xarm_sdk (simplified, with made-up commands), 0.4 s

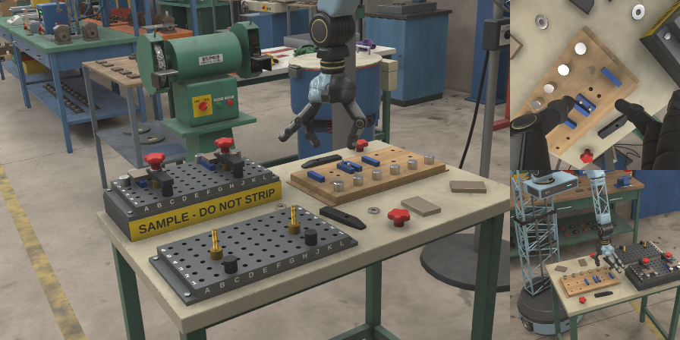R 712 -24 115, 0 0 -100, 95 31 0, 68, tips 0 -47 176, 30 123 159, 0 44 178, -30 125 157. Camera -29 1169 570, 60 -72 -35, -78 -63 -6
arm.set_servo_cartesian([712.0, -24.0, 115.4, 179.8, 0.2, 108.0])
arm.set_gripper_position(378)
arm.move_thumb(0.0, -46.6, 175.8)
arm.move_index(30.3, 123.0, 158.5)
arm.move_middle(0.0, 44.4, 177.9)
arm.move_ring(-30.3, 125.0, 156.6)

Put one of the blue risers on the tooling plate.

arm.set_servo_cartesian([708.7, -46.3, 103.0, 179.8, 0.1, 89.6])
arm.set_gripper_position(382)
arm.move_thumb(0.0, -46.8, 176.2)
arm.move_index(30.3, 125.2, 156.5)
arm.move_middle(0.0, 44.9, 178.0)
arm.move_ring(-30.3, 124.9, 156.7)
